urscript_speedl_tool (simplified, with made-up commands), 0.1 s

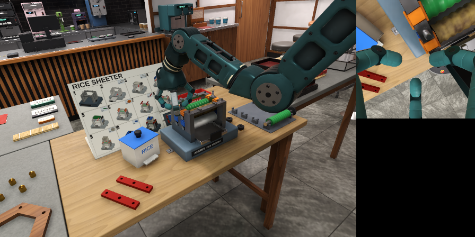R -26 331 657, 9 99 7, 89 -5 -46, 42, tips 0 -29 136, 25 15 136, -26 15 136. Base. Camera 1311, -3 48 87, 100 7 0

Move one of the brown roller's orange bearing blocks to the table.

speedl(in_tool([0.062, 0.015, 0.051, 0.00, 0.05, 0.00]), a=5)
rq_move(182)
set_thumb([0.000, 0.000, 0.000])
set_index([0.000, 0.000, 0.000])
set_middle([0.000, 0.000, 0.000])
set_base([0.000, 0.000, 0.00])
